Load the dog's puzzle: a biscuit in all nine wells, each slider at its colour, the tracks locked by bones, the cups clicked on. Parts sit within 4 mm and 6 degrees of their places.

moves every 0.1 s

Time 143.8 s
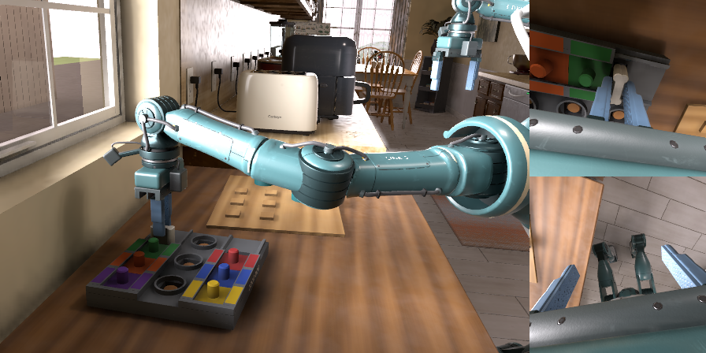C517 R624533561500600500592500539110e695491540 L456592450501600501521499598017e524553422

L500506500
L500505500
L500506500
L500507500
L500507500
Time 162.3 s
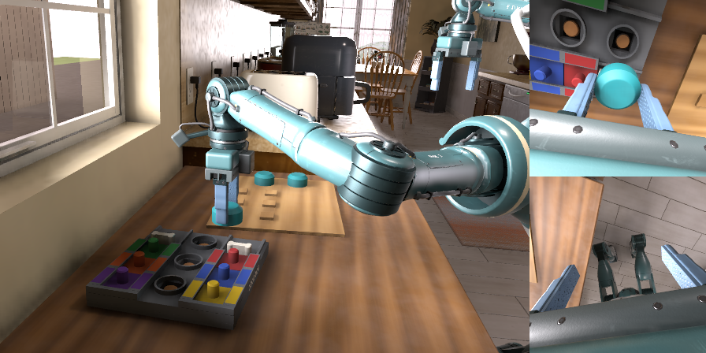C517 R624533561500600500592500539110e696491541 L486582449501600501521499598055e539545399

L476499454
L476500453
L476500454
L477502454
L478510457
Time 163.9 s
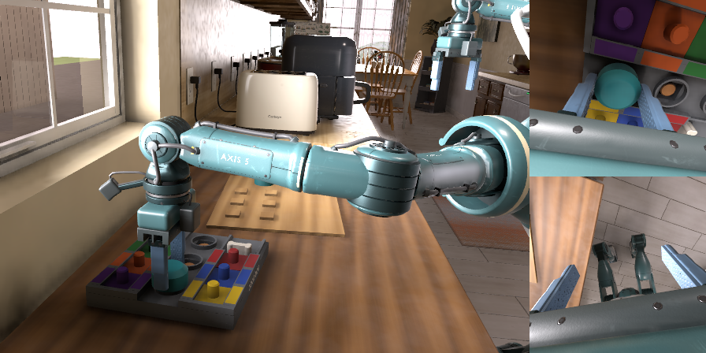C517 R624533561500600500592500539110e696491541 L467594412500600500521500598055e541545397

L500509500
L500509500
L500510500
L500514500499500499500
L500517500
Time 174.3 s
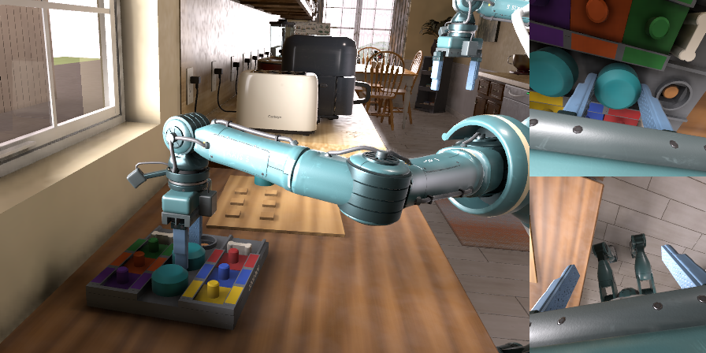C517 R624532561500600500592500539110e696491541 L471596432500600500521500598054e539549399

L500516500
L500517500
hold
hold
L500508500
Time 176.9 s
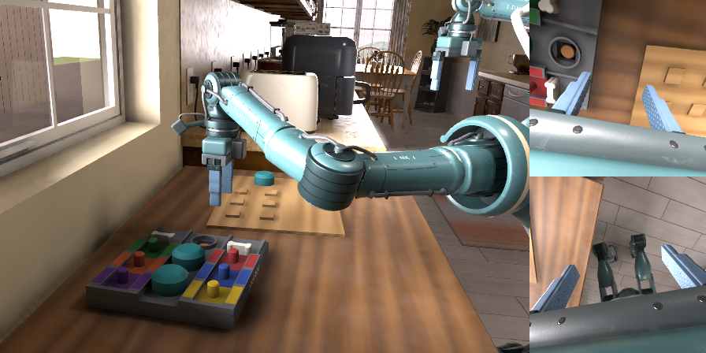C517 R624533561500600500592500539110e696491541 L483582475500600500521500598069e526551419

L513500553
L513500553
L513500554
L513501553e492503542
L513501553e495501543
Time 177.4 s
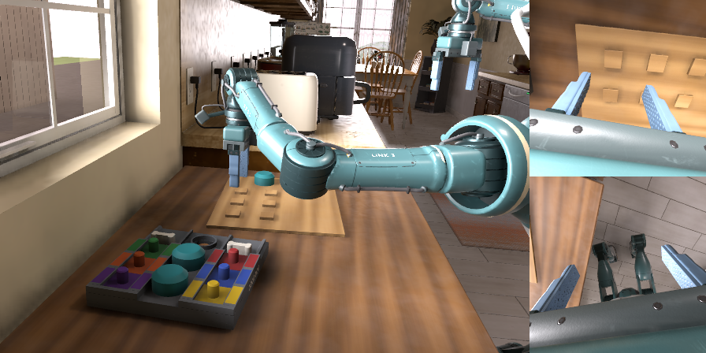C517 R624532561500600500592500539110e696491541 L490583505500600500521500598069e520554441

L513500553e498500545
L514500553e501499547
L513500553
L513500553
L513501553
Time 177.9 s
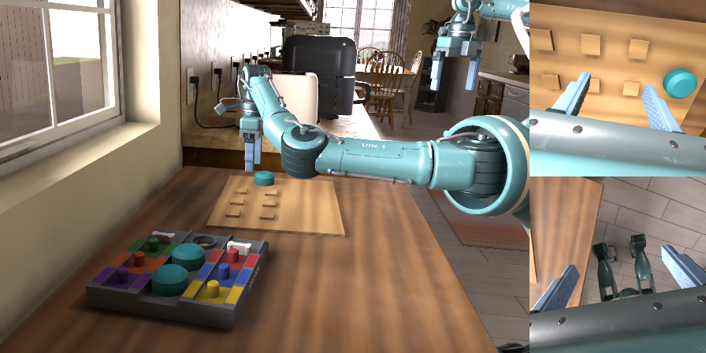C517 R624533561500600500592500539110e696491541 L497582534500600499521500598069e522554468

L513502552501500500500
L513509550
L512517546
L508521534
L504520520
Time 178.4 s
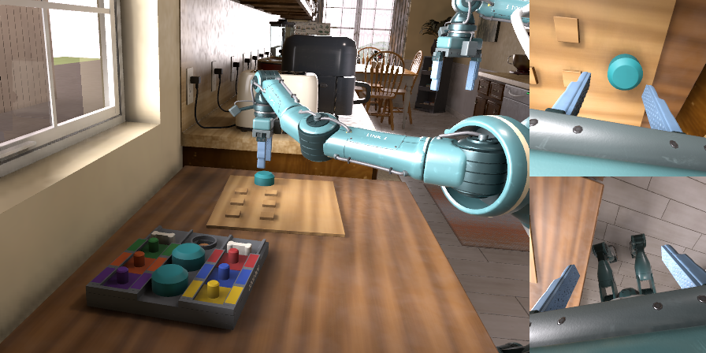C517 R624533561500600500592500539110e696491541 L504588559500600500521500598069e532552492

L501513508
hold
hold
hold
L500510500
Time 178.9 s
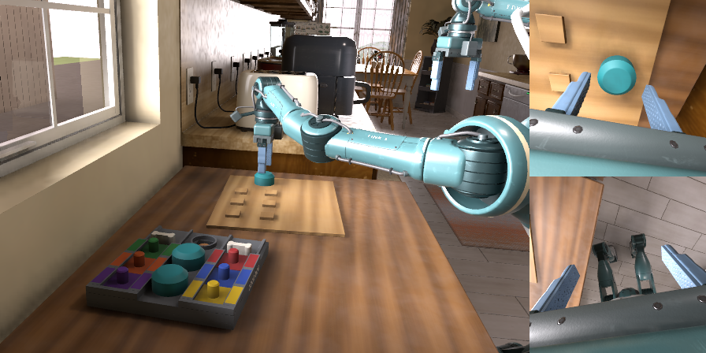C517 R624533561500600500592500539110e696491541 L504592561500600500521500598069e533554493

L500519499
L500520499
L500515500
L500508500
hold
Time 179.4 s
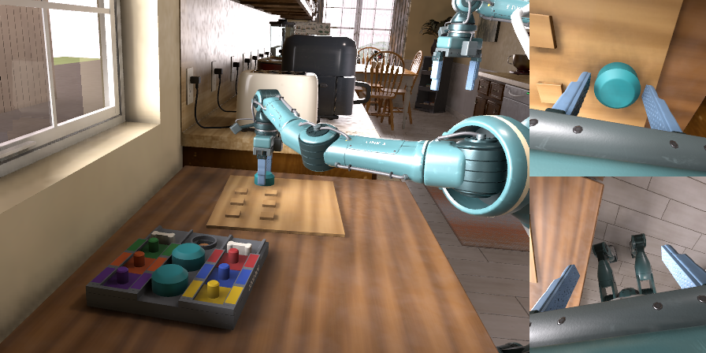C517 R624533561500600500592500539110e696491541 L504600561500600500521500598069e532558492

hold
L500499500500500500472
hold
L500500500
hold
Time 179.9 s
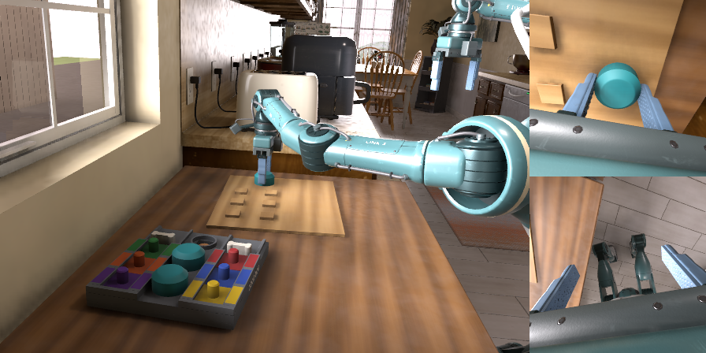C517 R624533561500600500592500539110e696491541 L504600561500600500521500598055e532558492

hold
hold
L499487498
L498472494e497485496
L496461485e493480490
L494460476
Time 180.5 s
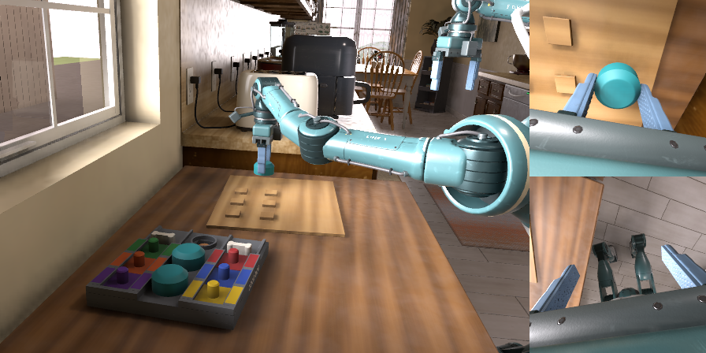C517 R624533561500600500592500539110e696491541 L503589558500600500521500598054e531553490

L491472463
L488486453
L486496448
L487499448
L487500448
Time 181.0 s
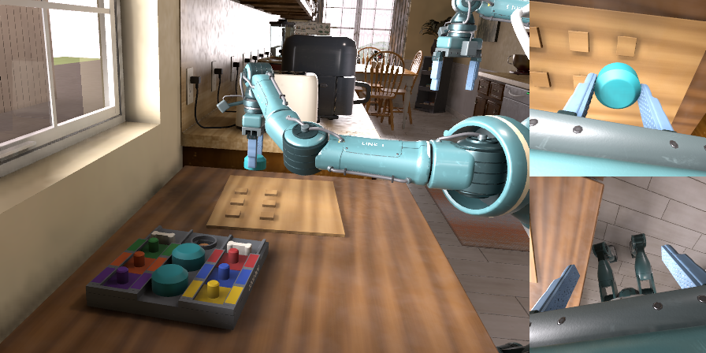C517 R624533561500600500592500539110e696491541 L497581533500600501521499598054e521554467

L486500448
L486500448
L487500448
L487500448
L487500448
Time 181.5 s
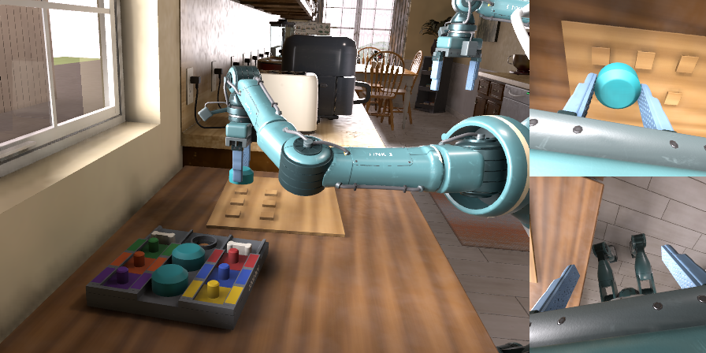C517 R624533561500600500592500539110e696491541 L490582507500600501521499598054e520555441

L486499448
L486500448
L487500448
L487500448499500500500
L486500449
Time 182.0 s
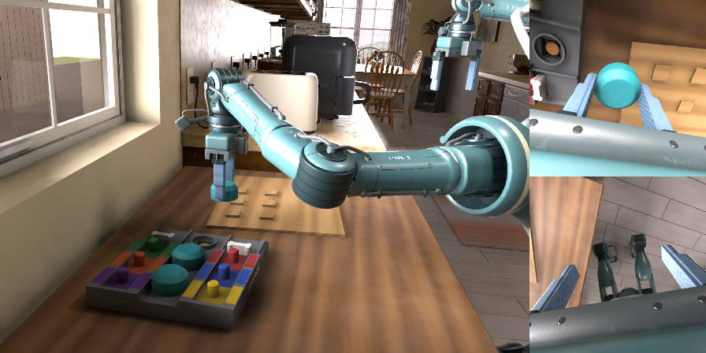C517 R624533561500600500592500539110e696491541 L482581476501600500521500598054e526551419

L486502449e512496473
L488510452e514498474
L490519458e514498476
L493524472
L496522487
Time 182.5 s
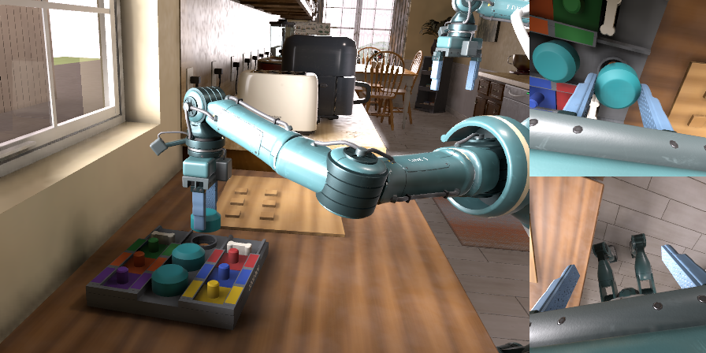C517 R624532561500600500592500539110e696491541 L476589452501600500521500598054e533549406

L499514496
hold
hold
hold
L499505501
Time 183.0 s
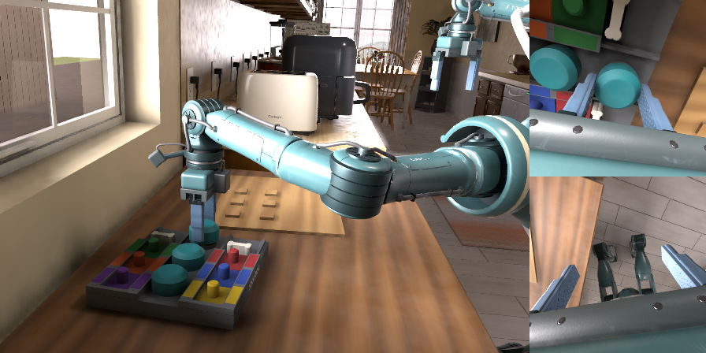C517 R624533561500600500592500539110e696491541 L476593451501600500521500598054e534549405

L499510501
L500511501
L500511500
L500513500
L500516500
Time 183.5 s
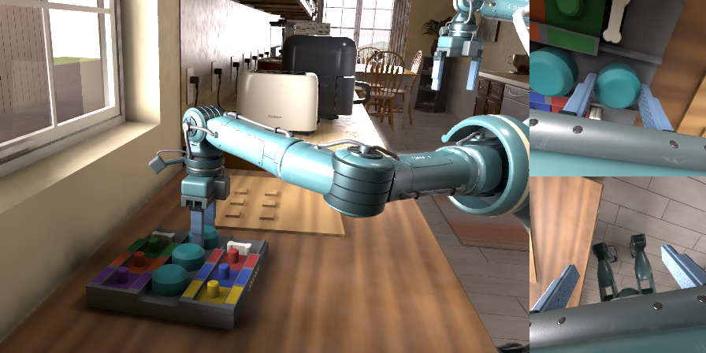C517 R625532561500600500592500539110e696491541 L475595451500600501520499598054e534549405

L500517500
hold
hold
L500508500
L500500500
L500499501
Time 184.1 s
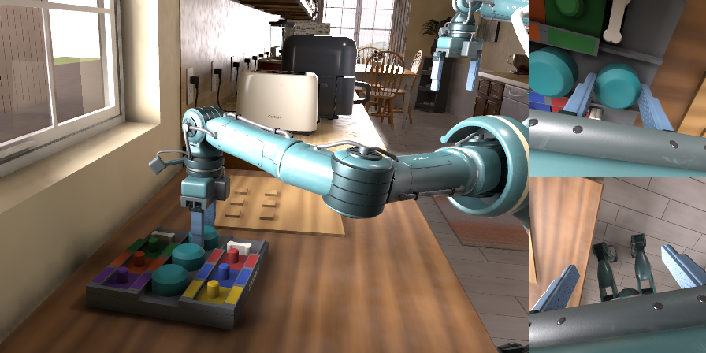C517 R624533561500600500592500539110e696492541 L475596451500600500520500598054e534549404

L500498501
hold
hold
L500500500500500500500
hold
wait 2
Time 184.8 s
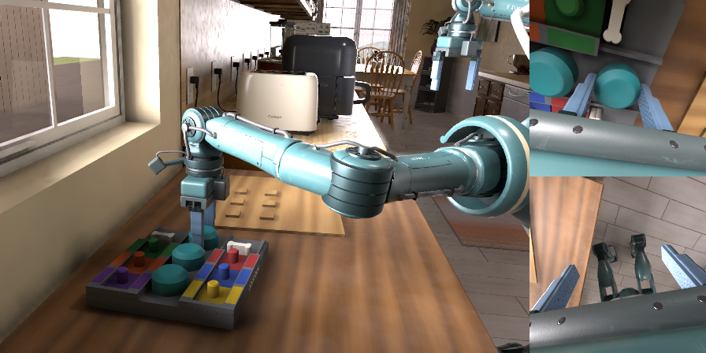C517 R624532561500600500592500539110e696491541 L475596451500600500520500598054e534549405

L500500500500500500510
L500500500500500500508
hold
hold
L500499500
L500490500
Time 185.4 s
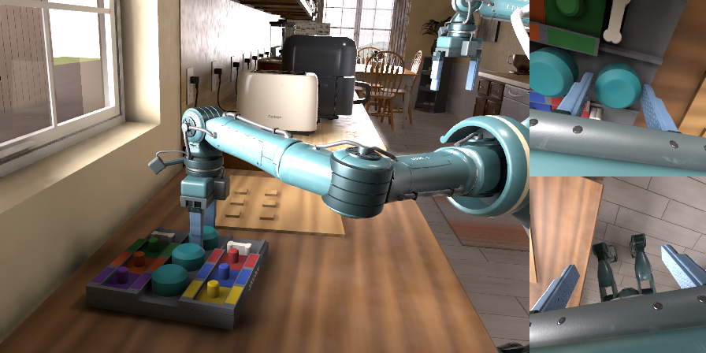C517 R624533561500600500592500539110e696491541 L475595451500600500520500598062e534549405

L501479498500501500500
L502470490
L504465480500500500540
L505463473500499500540e509489490
L506463471499499500537e509480491
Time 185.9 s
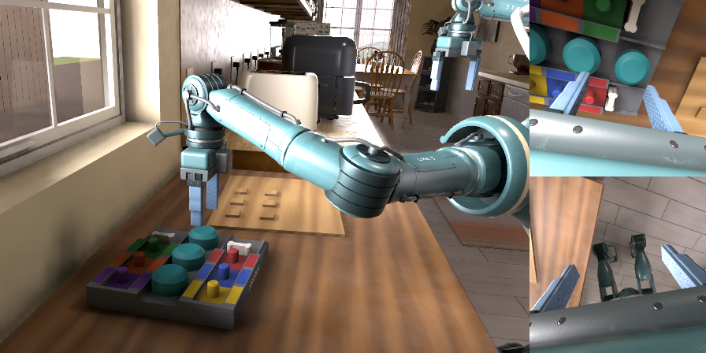C517 R624533561500600500592500539110e696491541 L477579444500600501521499598077e536547402

L506464471e512474491
L506465473e515470491
L505471478e511473495
L503479485e508480498
L501490492e506487499
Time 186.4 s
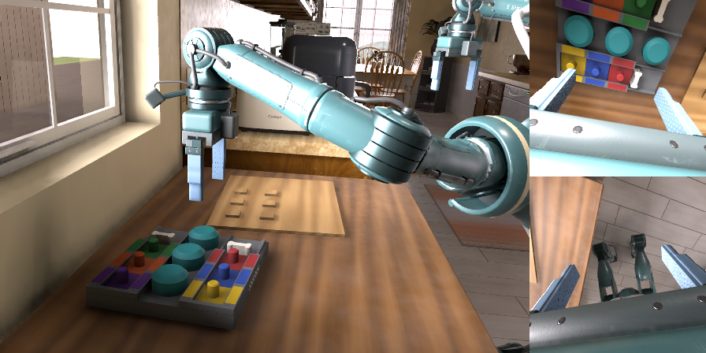C517 R624533561500600500592500539110e696491541 L480562431501600500520500598105e543533399

L500497497
hold
hold
hold
hold
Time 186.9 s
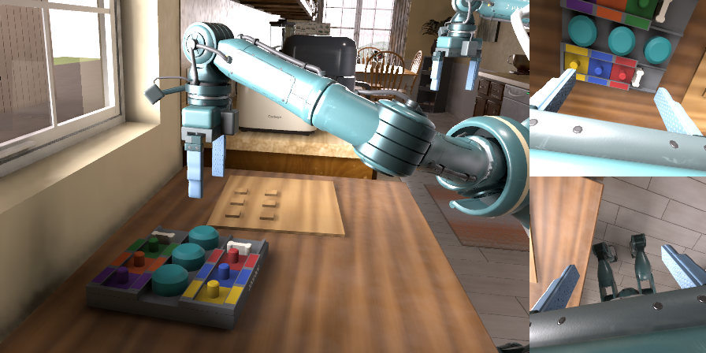C517 R624533561500600500592500539110e695492541 L480562430501600500520500598105e543532398

hold
hold
hold
hold
hold
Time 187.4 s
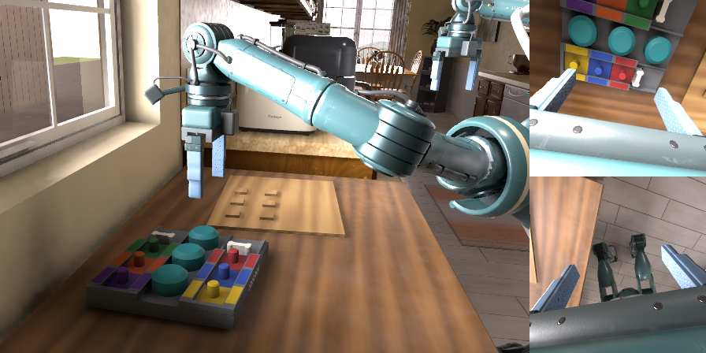C517 R624533561500600500592500539110e696492541 L480562430501600500520500598105e543532398

done
